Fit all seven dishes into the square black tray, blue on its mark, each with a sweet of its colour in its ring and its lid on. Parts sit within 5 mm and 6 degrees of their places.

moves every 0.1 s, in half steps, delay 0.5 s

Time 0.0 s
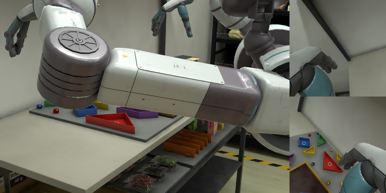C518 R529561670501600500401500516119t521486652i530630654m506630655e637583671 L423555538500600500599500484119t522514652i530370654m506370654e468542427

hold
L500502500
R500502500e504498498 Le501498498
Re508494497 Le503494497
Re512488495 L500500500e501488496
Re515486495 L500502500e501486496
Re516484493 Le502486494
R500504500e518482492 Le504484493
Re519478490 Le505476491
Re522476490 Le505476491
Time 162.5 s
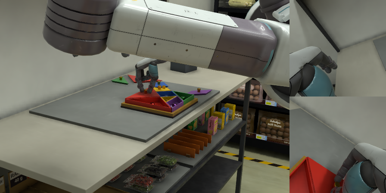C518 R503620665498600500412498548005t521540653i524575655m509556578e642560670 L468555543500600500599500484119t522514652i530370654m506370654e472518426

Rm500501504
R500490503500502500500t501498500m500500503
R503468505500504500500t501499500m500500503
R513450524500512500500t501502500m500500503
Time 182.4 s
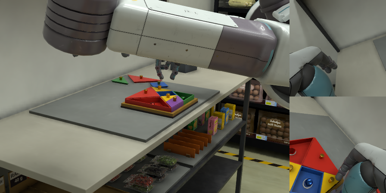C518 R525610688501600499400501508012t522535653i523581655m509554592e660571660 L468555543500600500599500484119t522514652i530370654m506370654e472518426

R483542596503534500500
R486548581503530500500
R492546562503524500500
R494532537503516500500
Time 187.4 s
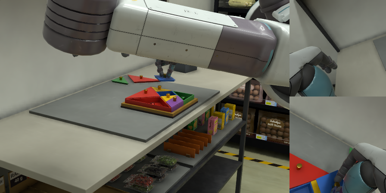C518 R525607679495600497417497556002t521541653i524573654m509555579e664573657 L468555543500600500599500484119t522514652i530370654m506370654e472518426

hold
R500500500t502507498m500501500
hold
R499502502498504499500
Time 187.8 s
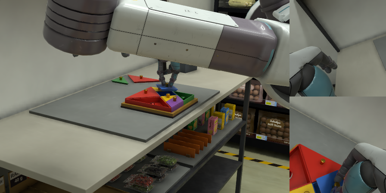C518 R526616667494600496417497556002t521541653i524573654m509555579e666576655 L468555543500600500599500484119t522514652i530370654m506370654e472518426

R499506502497508497500
R499510502495510496500
R500512500
R500508500
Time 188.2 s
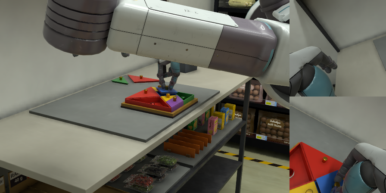C518 R526616667494600495417498556002t521542653i524573655m509556579e666576655 L468555543500600500599500484119t522514652i530370654m506370654e472518426

R502506504
R502504504503500500500
R502504501504500498500
R498506496508500497500
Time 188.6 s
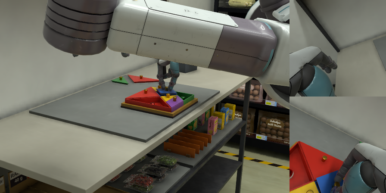C518 R526618667496600493420501560002t522542653i524573655m509556579e665575656 L468555543500600500599500484119t522514652i530370654m506370654e472518426

R497508495510500495500
R497506495507500495500
hold
R500500500501500498500
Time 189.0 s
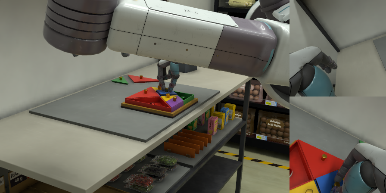C518 R526619667496600494420500560002t522542653i524573655m509556579e665576656 L468555543500600500599500484119t522514652i530370654m506370654e472518426

R500500500
hold
Rt501505499i500495499
Rt500502500i500498500
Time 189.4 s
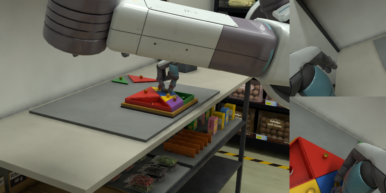C518 R526620667499600499420500560002t521542653i524573655m509556579e663574657 L468555543500600500599500484119t522514652i530370654m506370654e472518426

Rt500499500i501500500
Ri500501500
Rt501499500
Ri500501500
Rt501497500i500503500
Rt500494500i499506500m500499503
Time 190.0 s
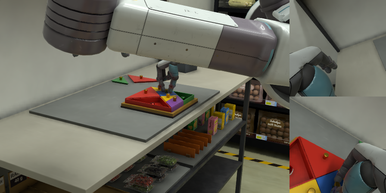C518 R526620667499600500420500560004t521541653i525575655m509556579e663574658 L468555543500600500599500484119t522514652i530370654m506370654e472518426

Rm500500507
Rm500499505
Rt500499500m500499508
hold
R500496500m500500506
R499480504500504500500e496494505
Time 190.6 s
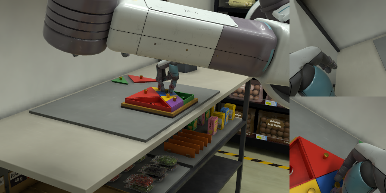C518 R526620667499600500420500560010t522536653i524579655m509555581e663574657 L468555543500600500599500484119t522514652i530370654m506370654e472518426

R497460513500510500500m500500503e489492509
R488450532500520500500e476486519
R483454554500530500500e464484524
R476470571500538500500e451478529
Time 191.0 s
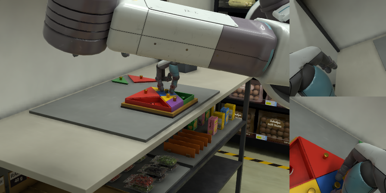C518 R526620667499600500420500560012t521534653i523581655m509554590e663574657 L468555543500600500599500484119t522514652i530370654m506370654e472518426

R472486582501540498500e449470532
R470496585501540498500
R471500586501538498500
R471500586501538498500
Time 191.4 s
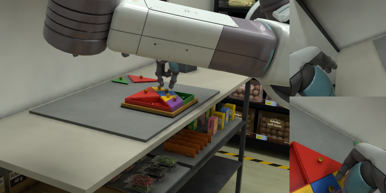C518 R524612671499600500426499568013t521534653i523581655m509554593e659572661 L468555543500600500599500484119t522514652i530370654m506370654e472518426

R471502586501538498500
R470502585503540500500
R471502586503540500500
R471500586503538500500
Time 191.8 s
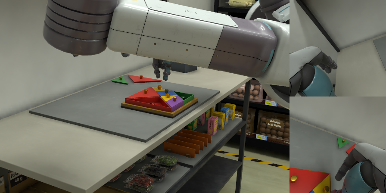C518 R519609687499600499447500585013t521534653i523581655m509554593e648566667 L468555543500600500599500484119t522514652i530370654m506370654e472518426

R471500586501538498500
R471502583501538498500
R470502585501540498500
R470504585501540498500
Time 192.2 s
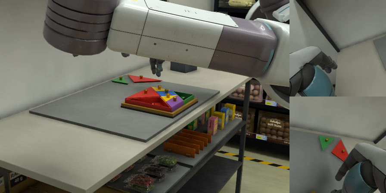C518 R514610704500600500472500596013t521534653i523581655m509554593e636558672 L468555543500600500599500484119t522514652i530370654m506370654e472518426

R471506586503538500500
R473514584503538500500e407440505
R474524583501538498500e398450500
R473534577501538498500
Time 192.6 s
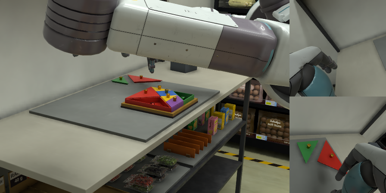C518 R508610721500600500498500600013t521534653i523581655m509554593e622547677 L468555543500600500599500484119t522514652i530370654m506370654e472518426

R475542573501538498500
R479544561501534498500
R485538545501526498500
R492524525502514501500
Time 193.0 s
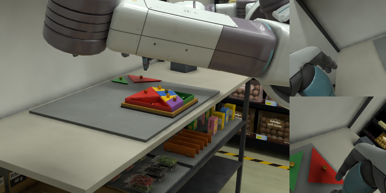C518 R503611738500600500525500597013t521534653i523581655m509554593e602534678 L468555543500600500599500484119t522514652i530370654m506370654e472518426

hold
hold
hold
hold
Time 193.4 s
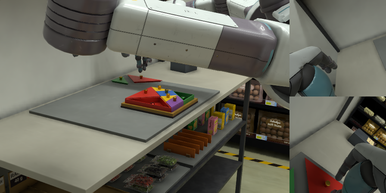C518 R498619752501600499548500588013t521534653i523581655m509554593e581530675 L468555543500600500599500484119t522514652i530370654m506370654e472518426

R498508499501500498500
R500516497
R501524498
R503524500
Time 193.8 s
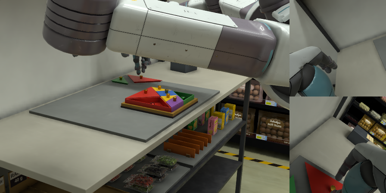C518 R498621754500600500552500586013t521534653i523581655m509554593e579531675 L468555543500600500599500484119t522514652i530370654m506370654e472518426

R502524501
R500520500
hold
hold
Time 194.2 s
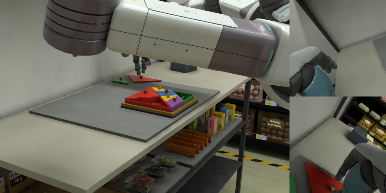C518 R498623754501600500552499586013t521534653i523581655m509554593e578531675 L468555543500600500599500484119t522514652i530370654m506370654e472518426

R500500500
hold
hold
Rt500504500i500496500
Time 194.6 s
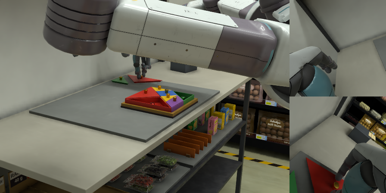C518 R498627754501600500552499586013t521534653i523581655m509554593e577532674 L468555543500600500599500484119t522514652i530370654m506370654e472518426

Rt500505500i500494500
Rt500505500i501494500
Rt500505500i501494500
R500502500t500505500i501494500
Rt500505500i500499500
Rt500503499i500496499m500500499
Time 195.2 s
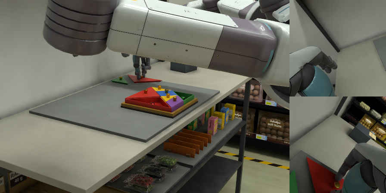C518 R498627754501600501552499586010t522536653i523579655m509554593e577532674 L468555543500600500599500484119t522514652i530370654m506370654e472518426

Rt500506498i501492497m500500496
R500490500i501491497
R500466497t501508498i502490497m500500496
R501444493500492500500m500500496
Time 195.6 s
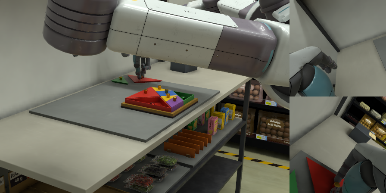C518 R498627754501600501552499586002t522541654i524574656m509554593e577532674 L468555543500600500599500484119t522514652i530370654m506370654e472518426

R503438487500476500500m500500496
R504444480500464500500i501492498m500500496
R503450471500458500500
R503458463502458501500m500500496
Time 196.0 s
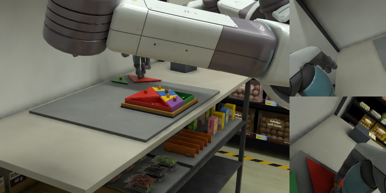C518 R498625754501600501551499586002t521541653i524572655m509554589e578532675 L468555543500600500599500484119t522514652i530370654m506370654e472518426

R504468456502458501500
R506478450500458500500m500500496
R506484447500458500500
R506490444499458502500m500501498
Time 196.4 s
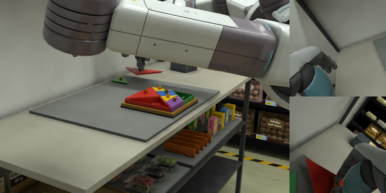C518 R498613750502600501532498595001t521541654i524573655m509554584e591530677 L468555543500600500599500484119t522514652i530370654m506370654e472518426

R507496443499460502500
R507500443499460502500
R507500443500458500500
R506500444500458500500e557542491
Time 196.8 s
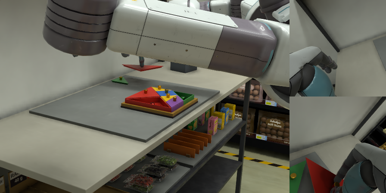C518 R499608740501600503503497600002t521541654i524573655m509554580e608536678 L468555543500600500599500484119t522514652i530370654m506370654e472518426

R507500443499458502500e554542489
R508502444499458502500e553540487
R508500444499458502500e549540486
R507502446499458502500e543534487
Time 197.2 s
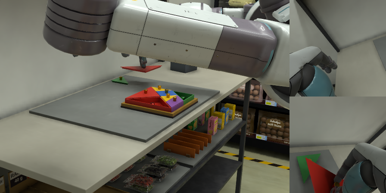C518 R500607730500600503479497598002t521541654i524572655m509555579e618544677 L468555543500600500599500484119t522514652i530370654m506370654e472518426

R506500444499458502500
R507502443499458502500
R507498443499460502500
R507500443499460502500
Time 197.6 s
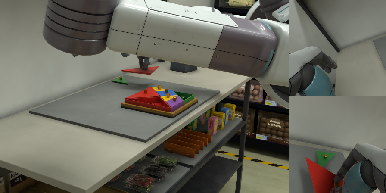C518 R502607717499600503448497585002t521541654i524572655m509555579e631554674 L468555543500600500599500484119t522514652i530370654m506370654e472518426

R506502444499458502500
R506500444499458502500
R507500446499458502500
R506500444497458500500e516506493
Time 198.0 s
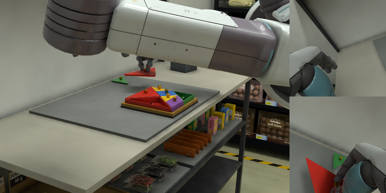C518 R502607707498600503428496569002t521541654i524572655m509555579e637559672 L468555543500600500599500484119t522514652i530370654m506370654e472518426

R506502444497458500500e515502495
R506500444497458500500
R507502443499458502500
R507500443499458502500
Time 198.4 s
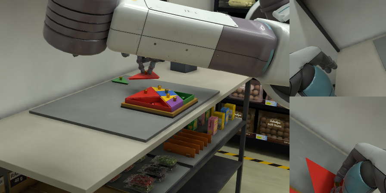C518 R504607695496600503410495543002t521541654i524572655m509555579e643565669 L468555543500600500599500484119t522514652i530370654m506370654e472518426

R506502444497458500500
R506502444498458499500
R506502444498458499500
R506500444497458500500
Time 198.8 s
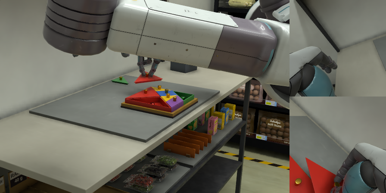C518 R505607683495600501401495515002t521541654i524572655m509555579e646566668 L468555543500600500599500484119t522514652i530370654m506370654e472518426

R506500444497458500500
R507500443497458500500e486490507
R507500443498458499500e484484510
R506500444498458499500
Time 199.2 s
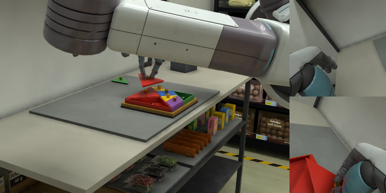C518 R506607672494600500401494486002t521541654i524572655m509555579e646567667 L468555543500600500599500484119t522514652i530370654m506370654e472518426

R506502444498458499500
R506502444497458500500
R506504444497458497500
R506510447497458497500
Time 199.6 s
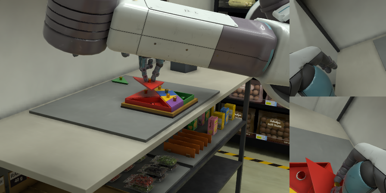C518 R507607660494600498409494458002t521541654i524572655m509555579e644566668 L468555543500600500599500484119t522514652i530370654m506370654e472518426

R505520451498458499500
R503534460497464500500
R501544474497474500500e475472510
R500540487498486499500
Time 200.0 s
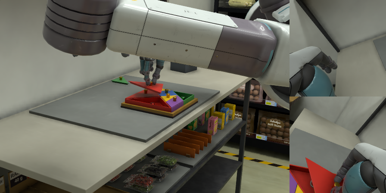C518 R508608649495600496425493434002t521541654i524573655m509555579e639564671 L468555543500600500599500484119t522514652i530370654m506370654e472518426

R501522496t502509498
R501504498500498500500
hold
hold
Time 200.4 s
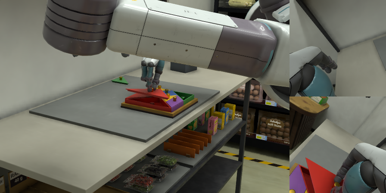C518 R508614641496600494444493418002t521541654i524573655m509555579e633559673 L468555543500600500599500484119t522514652i530370654m506370654e472518426

R501504498500498500500
R503506500500494500500
R503508500
R500508500
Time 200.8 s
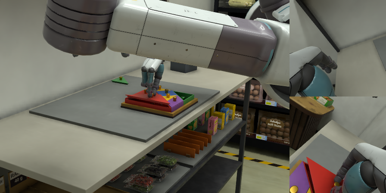C518 R509616640496600493446493416002t522542654i524573655m509555579e632557673 L468555543500600500599500484119t522514652i530370654m506370654e472518426

R502506501
R502504504
R502504504503500500500
R500506500505500497500
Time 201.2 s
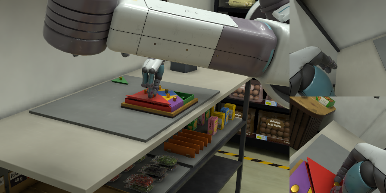C518 R509617640497600493449493415002t522542654i524573655m509555579e632557674 L468555543500600500599500484119t522514652i530370654m506370654e472518426

R498508496507500495500
R497508495507500495500
hold
hold
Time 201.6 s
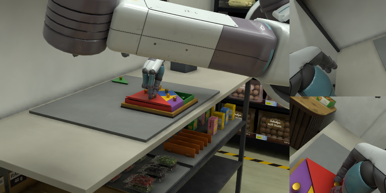C518 R509619641497600494448493415002t522542654i524573655m509555579e632557674 L468555543500600500599500484119t522514652i530370654m506370654e472518426

hold
Rt501506498i501494498
Rt500502499i500498499
Rt500499500i500501500
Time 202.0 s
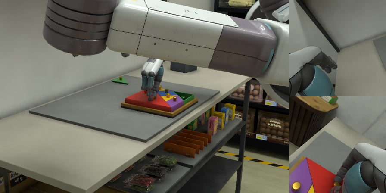C518 R509620640499600498448498414002t522542654i524573656m509555579e630555674 L468555543500600500599500484119t522514652i530370654m506370654e472518426

hold
Rt500499500i500501500
Rt500499500i500501500
Rt500497500i499503500
Rt500494500i499506500m500499503
Ri499506500m500500505
Rt500497500m500497507
Rm500500508
Ri500500499
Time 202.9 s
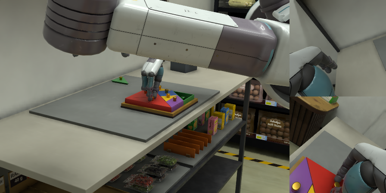C518 R509620640499600498448498414005t522539654i524575656m509555579e630555674 L468555543500600500599500484119t522514652i530370654m506370654e472518426

Rm499502504
Rt500501500m499500503
R500496500m500500503
R499478504500504500500
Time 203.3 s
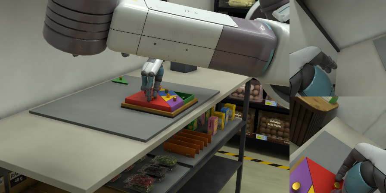C518 R509620640499600498448498414012t522534654i523582656m509553585e630555674 L468555543500600500599500484119t522514652i530370654m506370654e472518426

R495460515502510501500
R487450539502520501500m500500501
R477452564500530500500
R467470588500536500500
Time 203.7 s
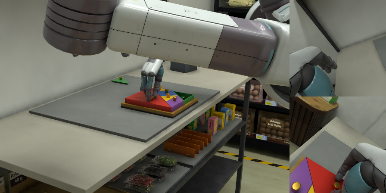C518 R509620640499600498448498414013t522534654i523581655m508554591e630555674 L468555543500600500599500484119t522514652i530370654m506370654e472518426

R462490599501538498500
R462500607501540498500
R462500607503540500500e488480505
R462500607502540501500
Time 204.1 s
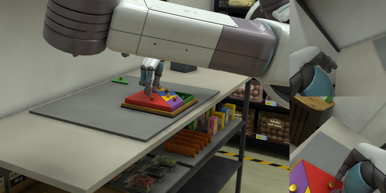C518 R507612645499600499441498420012t522535654i523581655m509554593e632557674 L468555543500600500599500484119t522514652i530370654m506370654e472518426

R461500604502540501500
R460500605502540501500
R460502605503540500500
R460502605503540500500
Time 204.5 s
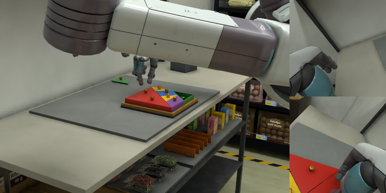C518 R500610665499600499421499438012t522535654i523581655m509554593e630555674 L468555543500600500599500484119t522514652i530370654m506370654e472518426

R462502607503540500500
R462500607503540500500
R460500605503540500500
R460502605503540500500
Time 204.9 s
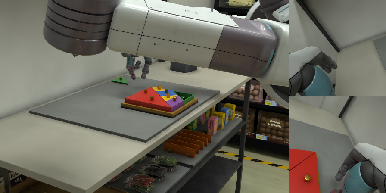C518 R493609686499600499408499462012t522535654i523581655m509554593e625550676 L468555543500600500599500484119t522514652i530370654m506370654e472518426

R460506605503540500500
R460512605503540500500e432460503
R463522602504540498500
R465538596504538498500
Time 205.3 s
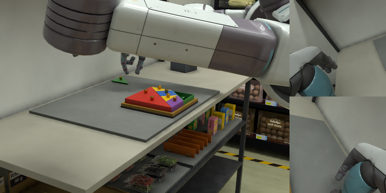C518 R487609705500600499401500485012t522535654i523581655m509554593e619544677 L468555543500600500599500484119t522514652i530370654m506370654e472518426

R467544588504536501500
R473548569503530500500
R481542550503524500500
R491526526503514500500
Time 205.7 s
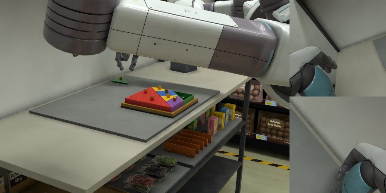C518 R478611728500600499401500516012t522535654i523581655m509554593e602533678 L468555543500600500599500484119t522514652i530370654m506370654e472518426

hold
hold
R498500499
hold
